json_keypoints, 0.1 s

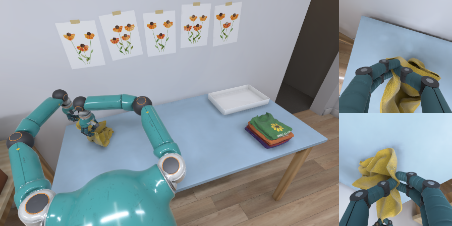R 559 111 158, 24 9 -97, -69 72 -10, 0, tips 0 -5 141, 12 8 144, -12 7 145. L 747 204 155, 38 -4 -92, 18 -98 11, 0, tips 0 4 143, 12 0 142, -12 -10 146. Base. Camera -313 -127 843, 77 -21 -60, -30 -95 -6
{"right": {"points": [530.1, 100.2, 274.5, 565.5, 103.7, 159.4, 551.8, 118.1, 157.4], "thumb": [0.0, -5.4, 141.1], "index": [11.5, 7.8, 144.3], "middle": [-11.5, 7.5, 144.6]}, "left": {"points": [700.9, 208.3, 265.8, 748.6, 194.0, 156.2, 745.1, 213.5, 153.9], "thumb": [0.0, 4.3, 142.5], "index": [11.5, 0.1, 142.3], "middle": [-11.5, -10.0, 146.1]}, "base": [0.0, 0.0, 0.000]}

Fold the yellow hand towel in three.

{"right": {"points": [528.5, 80.5, 303.0, 568.4, 85.7, 189.5, 554.2, 99.5, 186.9], "thumb": [0.0, 16.3, 127.2], "index": [11.5, -12.2, 134.0], "middle": [-11.5, -12.3, 134.2]}, "left": {"points": [693.3, 202.6, 293.4, 745.3, 190.5, 185.5, 739.7, 209.5, 182.5], "thumb": [0.0, -5.0, 137.8], "index": [11.5, 0.5, 142.2], "middle": [-11.5, 3.1, 141.0]}}
